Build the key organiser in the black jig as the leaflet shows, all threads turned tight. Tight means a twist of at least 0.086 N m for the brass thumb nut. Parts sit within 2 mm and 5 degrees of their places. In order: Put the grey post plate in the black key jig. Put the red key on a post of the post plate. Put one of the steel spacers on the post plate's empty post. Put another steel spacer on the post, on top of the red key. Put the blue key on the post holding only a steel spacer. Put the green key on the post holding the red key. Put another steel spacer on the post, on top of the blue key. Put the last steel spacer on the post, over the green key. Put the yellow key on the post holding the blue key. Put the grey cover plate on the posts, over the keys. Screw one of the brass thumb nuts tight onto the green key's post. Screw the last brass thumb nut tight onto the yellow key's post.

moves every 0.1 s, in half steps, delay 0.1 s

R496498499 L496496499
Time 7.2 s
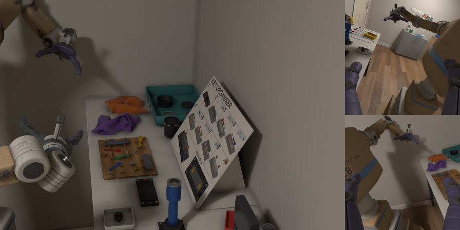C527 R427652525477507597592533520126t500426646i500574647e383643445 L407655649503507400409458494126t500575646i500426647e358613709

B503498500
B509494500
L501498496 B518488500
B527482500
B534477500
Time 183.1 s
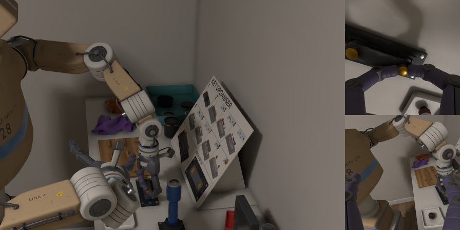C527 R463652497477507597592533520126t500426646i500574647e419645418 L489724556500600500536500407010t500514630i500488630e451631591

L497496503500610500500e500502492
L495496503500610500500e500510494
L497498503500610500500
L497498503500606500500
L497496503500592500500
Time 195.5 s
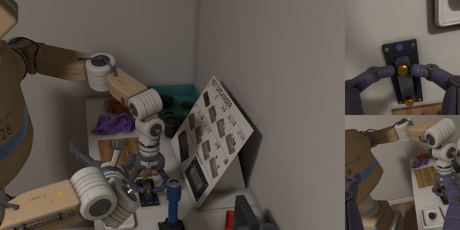C527 R463652497477507597592533520126t500426646i500574647e419645418 L489724556500600500400500492021t500519630i500482630e451639591

hold
Lt500495500i500504500
L497498503501504498500
L497498503501506498500t500495500i500504500
L495496503500512500500t500502500i500504500
L495496503500534500500t500501499i500502499
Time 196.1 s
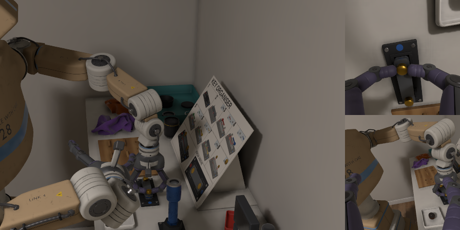C527 R463652497477507597592533520126t500426646i500574647e419645418 L489724556500600500400500496013t500514630i500485630e451638591

L495498503500562500500t500498498i500506497e497488495
L495498503500588500500t500494496i500508495
L495496503500604500500t500494497
L495496503499612502500t500494497i500508496
L495498503499614502500t500494498e498478491
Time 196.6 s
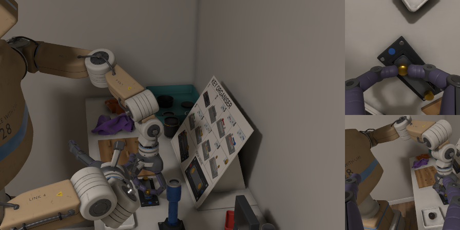C527 R463652497477507597592533520126t500426646i500574647e419645418 L489724556500600500423500564011t500514629i500487629e451634591

L495498503500614500500
L495496503500614500500e500492494
L495496503500614500500
L495498503499614502500e497504495
Re503496503 L495498503499614502500e499508496
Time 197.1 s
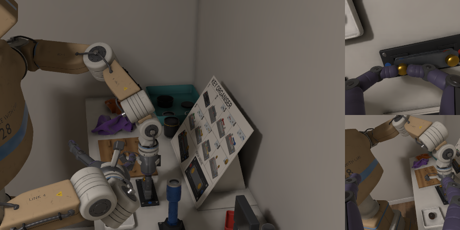C527 R463652497477507597592533520126t500426646i500574647e419646418 L488724556500600500519500598011t500514629i500487629e451630591

L497498503498614499500e502506501
L497498503500614500500e500506494
Re505500504 L495500505500612500500e498508493
L495498505500614500500e499506498
L495500505500612500500
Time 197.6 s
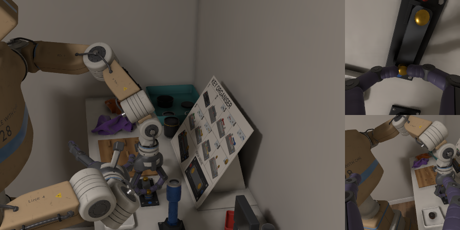C527 R463652496477507597592533520126t500426646i500574647e419645418 L488723556500600500595500530010t500514629i500487629e451630591

L495502505500614500500e500506494
L495500505500612500500e499512496
L495500505500614500500
L495502503500614500500e500506492
L495500503500612500500e500512494
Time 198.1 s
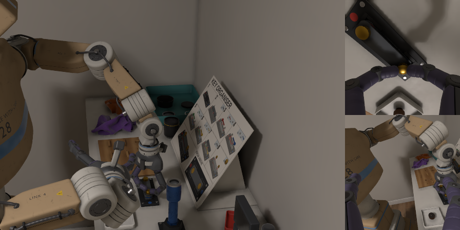C527 R463652497477507597592533520126t500426646i500574647e419645418 L488724556500600500572500431010t500514629i500487629e451630591

L495500503500614500500e497508495
L495500503500614500500e498506493
L495500505502612501500e496510491
L495500505500614500500e500508494
Re505498504 L495500503499610502500
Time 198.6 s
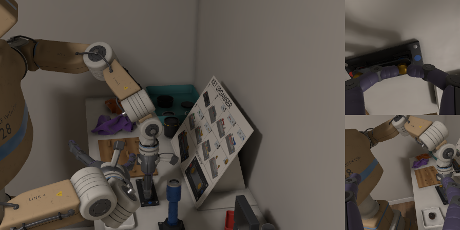C527 R463652497477507597592533520126t500426646i500574647e419644418 L489724556500600500474500403010t500514629i500487629e451630591

L497500503500598500500
L497500503500576500500
L496500505500542500500
L496500505500516500500
hold
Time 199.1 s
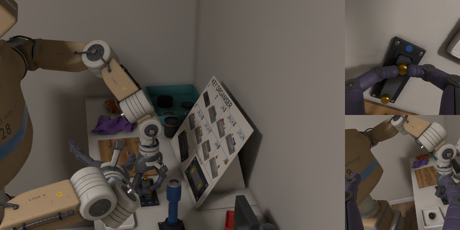C527 R463652497477507597592533520126t500426646i500574647e419645418 L489724556500600500419500441010t500514629i500487629e450628590

hold
L497498503500500500500
hold
hold
L497498503
L497498503500500500500
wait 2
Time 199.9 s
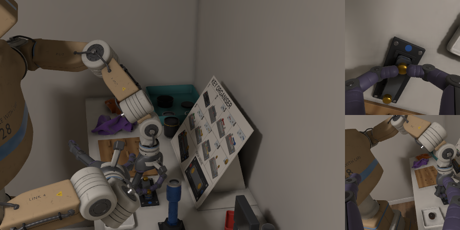C527 R463652497477507597592533520126t500426646i500574647e419645418 L489724556500600500418500442010t500514629i500487629e450628590

hold
Li500509497
L497500503500496500500t500497499i500504499
L495500503500488500500t500501500i500499500
L495502505500464500500t500502500i500497500
L496502505501434498500t500504500i500496500
L497498503501408498500
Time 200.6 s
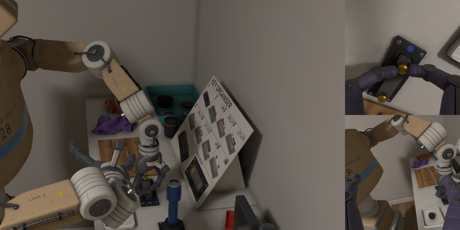C527 R463652497477507597592533520126t500426646i500574647e419645418 L488724556500600501437500423015t500516629i500484629e450630590

L495496503498392499500
L495498503498388499500t500501500
L495498503500388500500t500501501i500499501
L495496503500386500500t500501501
L495498503500386500500
